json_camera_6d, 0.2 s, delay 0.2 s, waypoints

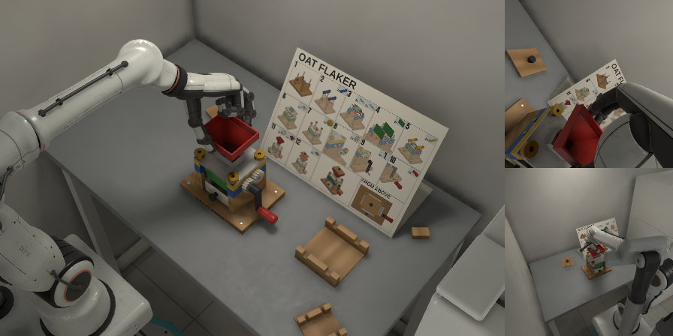R -58 -82 1386, 33 78 53, 68 -58 45, 85, tips 21 13 177, 34 119 178, 9 119 178, -14 61 79, -31 60 72. Base. Camera 2101, -2 -63 -78
{"arm": {"position": [-0.058, -0.082, 1.386], "rotation": [-0.659, -0.211, 0.722, 0.677, -0.585, 0.447], "gripper": 0.085, "thumb": [0.021, 0.013, 0.177], "index": [0.034, 0.119, 0.178], "middle": [0.009, 0.119, 0.178], "ring": [-0.014, 0.061, 0.079], "little": [-0.031, 0.060, 0.072]}, "base": [0.000, 0.000, 0.000]}

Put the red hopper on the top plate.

{"arm": {"position": [-0.058, -0.079, 1.388], "rotation": [-0.660, -0.211, 0.721, 0.676, -0.585, 0.447], "gripper": 0.071, "thumb": [0.023, 0.033, 0.176], "index": [0.033, 0.110, 0.177], "middle": [0.009, 0.109, 0.177], "ring": [-0.015, 0.060, 0.080], "little": [-0.030, 0.060, 0.072]}, "base": [0.000, 0.000, 0.001]}
